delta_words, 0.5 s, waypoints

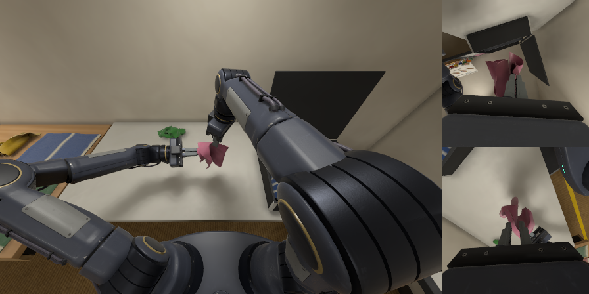R -11 385 363, -18 98 10, -50 0 -87, 16. L -85 476 390, 98 12 16, -11 -38 92, 2. Base. Head 0 49. Camera 686, 0 75 66, 100 0 0

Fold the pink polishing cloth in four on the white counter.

R right 5 up 5 ccw 1 open 13 L close 2 B500500500 E499500
